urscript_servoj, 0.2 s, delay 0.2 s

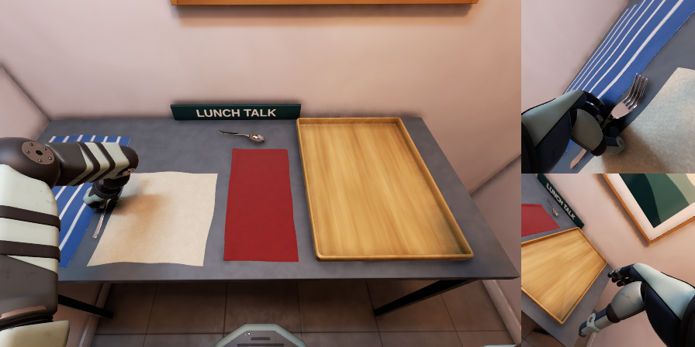R joints 162 -3 -87 110 -75 -33 -20, 323 -450 398, 0 0 -100, 100 0 0, 81, tips 13 -10 103, 18 89 104, 3 90 105, -11 90 102. L joints 101 27 22 72 59 1 46, 508 466 -4, 2 4 -100, -1 -100 -4, 17, tips 13 -19 89, 14 -61 91, 5 -37 62, -8 -33 55. Torso joints 775. Base. Head 0 53. Camera 124 -3 652, 61 0 -79, 0 -100 0
servoj([2.8361, -0.0494, -1.5144, 1.9158, -1.3160, -0.5709, -0.3527]) # right
rq_move(0) # right
set_thumb([0.013, -0.010, 0.103]) # right
set_index([0.018, 0.089, 0.104]) # right
set_middle([0.003, 0.090, 0.105]) # right
set_ring([-0.011, 0.090, 0.102]) # right
servoj([1.7650, 0.4786, 0.3777, 1.2481, 1.0355, 0.0098, 0.8021]) # left
rq_move(201) # left
set_thumb([0.013, -0.019, 0.089]) # left
set_index([0.014, -0.061, 0.091]) # left
set_middle([0.005, -0.037, 0.062]) # left
set_ring([-0.008, -0.033, 0.055]) # left
set_torso([0.775])
set_base([0.000, 0.000, 0.0000])
set_head([-0.0012, 0.9178])

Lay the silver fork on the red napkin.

servoj([2.8346, -0.0533, -1.5103, 1.9132, -1.3159, -0.5709, -0.3454]) # right
servoj([1.7550, 0.4770, 0.3757, 1.2412, 1.0301, 0.0053, 0.7989]) # left
rq_move(210) # left
set_thumb([0.014, -0.022, 0.091]) # left
set_index([0.014, -0.057, 0.092]) # left
set_torso([0.774])
set_base([0.000, 0.000, 0.0001])
